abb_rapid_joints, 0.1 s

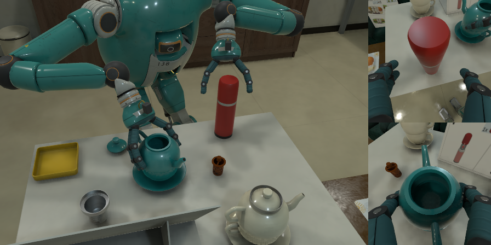R joints 33 83 -6 132 -132 64 -38, 527 -316 847, 70 8 -71, 12 -99 0, 107, tips 0 -62 147, 12 62 147, -12 63 147. L joints 97 45 -54 131 -128 91 -32, 468 -26 907, 53 -36 -77, -64 -77 -8, 124, tips 0 71 146, 12 -70 146, -12 -70 146. Torso joints 367. Base. Camera 1055 -623 1450, -62 46 -64, 59 81 0
T_ROB_R: MoveAbsJ [32.9,82.6,-6.3,131.9,-132.3,63.8,-38.5], vmax, fine, tool0;
T_ROB_R: g_MoveTo 107.1;
T_ROB_R: Set_thumb [0.0,-61.6,146.8];
T_ROB_R: Set_index [11.5,62.2,147.4];
T_ROB_R: Set_middle [-11.5,63.0,147.2];
T_ROB_L: MoveAbsJ [96.8,44.6,-53.8,131.1,-128.4,90.8,-32.4], vmax, fine, tool0;
T_ROB_L: g_MoveTo 124.0;
T_ROB_L: Set_thumb [0.0,71.2,145.5];
T_ROB_L: Set_index [11.5,-69.8,146.4];
T_ROB_L: Set_middle [-11.5,-70.0,146.4];
Set_torso [367.3];
Set_base [0.0,0.0,0.0];

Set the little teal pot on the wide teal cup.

T_ROB_R: MoveAbsJ [32.7,82.9,-6.0,131.8,-132.0,63.6,-38.6], vmax, fine, tool0;
T_ROB_R: g_MoveTo 105.5;
T_ROB_R: Set_thumb [0.0,-62.7,146.8];
T_ROB_R: Set_index [11.5,63.2,147.9];
T_ROB_R: Set_middle [-11.5,64.0,147.7];
T_ROB_L: g_MoveTo 124.1;
T_ROB_L: Set_thumb [0.0,71.1,145.6];
T_ROB_L: Set_index [11.5,-70.6,146.4];
Set_base [0.1,0.0,0.0];
